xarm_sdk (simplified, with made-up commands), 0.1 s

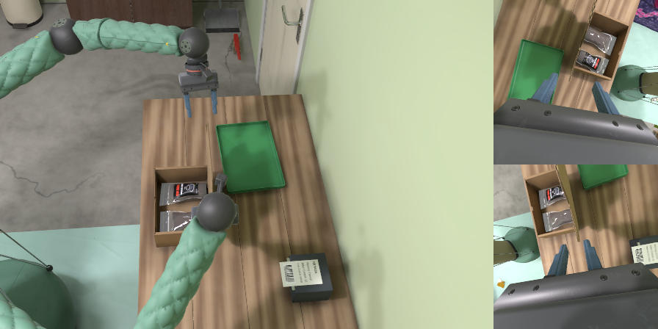R 750 -449 270, 16 42 -89, 93 -36 0, 30. L 874 -93 277, -10 -45 -89, -97 25 -2, 67. Base. Camera 469 -1050 1382, 32 52 -80, 89 -45 6
right.set_servo_cartesian([749.9, -449.0, 269.7, 179.9, -26.7, 69.2])
right.set_gripper_position(232)
left.set_servo_cartesian([874.3, -93.3, 277.3, -178.7, -27.3, -104.9])
left.set_gripper_position(515)
base.move(0.0, 0.0, 0.0)

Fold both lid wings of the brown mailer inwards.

right.set_servo_cartesian([749.3, -449.3, 270.1, 179.9, -26.8, 69.2])
left.set_servo_cartesian([889.0, -86.5, 271.2, -179.9, -27.1, -110.5])
left.set_gripper_position(503)
base.move(0.0, 0.1, 0.0)
